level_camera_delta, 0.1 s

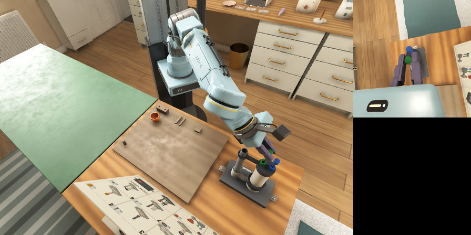R 207 457 233, 61 66 -43, -58 0 -82, 13. Camera 701, -6 77 63, 100 8 0

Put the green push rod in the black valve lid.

R499509501500500501487
